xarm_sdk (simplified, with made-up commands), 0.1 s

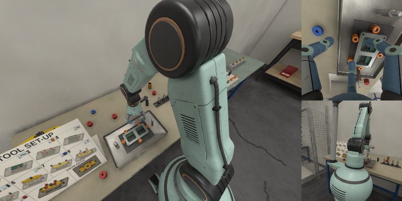R 378 41 104, 1 1 -100, -94 34 0, 73, tips 0 -51 147, 37 21 147, -35 20 146. Base. Camera 35 166 694, 53 -37 -77, -57 -82 0
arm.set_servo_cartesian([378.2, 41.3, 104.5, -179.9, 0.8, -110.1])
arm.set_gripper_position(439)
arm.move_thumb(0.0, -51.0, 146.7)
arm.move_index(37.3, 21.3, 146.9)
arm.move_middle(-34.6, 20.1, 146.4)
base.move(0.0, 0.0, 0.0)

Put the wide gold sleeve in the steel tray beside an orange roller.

arm.set_servo_cartesian([415.1, 16.9, 104.5, -179.4, 0.7, -119.1])
arm.set_gripper_position(353)
arm.move_thumb(0.0, -40.0, 146.7)
arm.move_index(32.3, 18.3, 146.9)
arm.move_middle(-30.6, 18.1, 146.4)
base.move(-0.1, 0.0, 0.0)
